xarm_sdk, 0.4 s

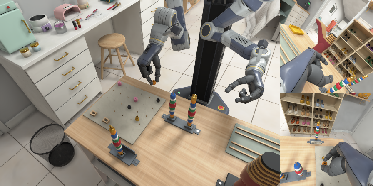R 551 -46 189, 18 32 -93, 88 -47 0, 4, tips 15 32 125, 16 58 127, 7 44 67, -10 42 59, -22 41 53. L 473 235 174, 78 -60 -18, -61 -79 0, 21, tips 16 -21 125, 15 -72 125, 7 -44 74, -10 -40 66, -22 -39 60. Base. Camera 992 237 652, -55 -45 -71, -55 83 -9
right.set_servo_cartesian([551.1, -46.0, 188.7, 179.8, -21.7, 61.8])
right.set_gripper_position(32)
right.move_thumb(14.9, 32.2, 125.3)
right.move_index(15.6, 57.9, 126.6)
right.move_middle(6.6, 43.7, 66.9)
right.move_ring(-9.8, 41.9, 58.8)
right.move_little(-21.8, 41.0, 53.2)
left.set_servo_cartesian([472.7, 235.0, 174.2, 179.1, -79.8, -36.4])
left.set_gripper_position(189)
left.move_thumb(15.5, -21.3, 124.7)
left.move_index(15.3, -71.6, 125.2)
left.move_middle(6.7, -43.7, 73.6)
left.move_ring(-10.0, -40.0, 66.2)
left.move_little(-21.7, -38.9, 59.7)
base.move(0.0, 0.0, 0.0)

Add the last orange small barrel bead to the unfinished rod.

right.set_servo_cartesian([552.8, 25.8, 214.1, 180.1, -21.9, 65.1])
right.set_gripper_position(0)
right.move_thumb(16.9, 42.2, 122.3)
right.move_index(16.9, 48.5, 123.8)
right.move_middle(6.6, 43.7, 67.0)
right.move_ring(-10.0, 42.0, 58.2)
right.move_little(-21.0, 40.5, 52.5)
left.set_servo_cartesian([472.7, 235.3, 174.2, 179.0, -79.8, -36.4])
left.set_gripper_position(190)
left.move_thumb(15.7, -20.6, 124.8)
left.move_index(15.3, -71.5, 125.2)
left.move_middle(6.6, -43.6, 73.3)
left.move_ring(-10.1, -40.0, 65.7)
left.move_little(-21.5, -38.8, 59.7)
